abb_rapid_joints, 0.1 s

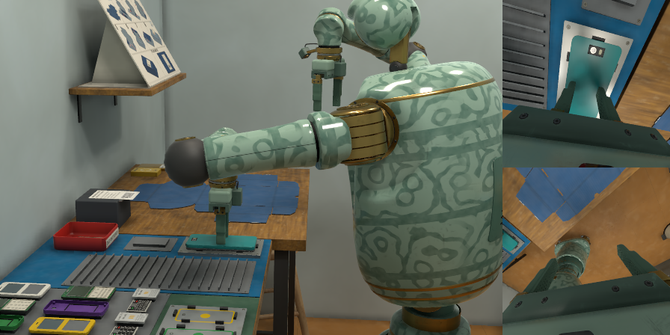R joints 132 61 -88 120 -113 135 -167, 391 -267 293, 0 0 -100, 0 -100 0, 110. L joints 91 40 -92 114 110 -102 132, 453 151 31, 1 0 -100, 44 -90 1, 40. Torso joints 243. Base. Camera -394 1418 548, 51 -83 -23, -85 -52 1
T_ROB_R: MoveAbsJ [131.9,60.8,-88.1,120.1,-112.8,134.8,-166.7], vmax, fine, tool0;
T_ROB_R: g_MoveTo 110.0;
T_ROB_L: MoveAbsJ [91.0,40.0,-92.0,113.7,110.1,-102.3,132.1], vmax, fine, tool0;
T_ROB_L: g_MoveTo 39.8;
Set_torso [242.6];
Set_base [0.0,0.0,0.0];

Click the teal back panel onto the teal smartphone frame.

T_ROB_R: MoveAbsJ [132.0,60.5,-88.2,119.7,-112.8,134.9,-166.9], vmax, fine, tool0;
T_ROB_L: MoveAbsJ [89.6,39.9,-92.2,113.0,108.5,-101.4,131.2], vmax, fine, tool0;
Set_torso [241.6];
Set_base [0.2,-0.1,0.0];
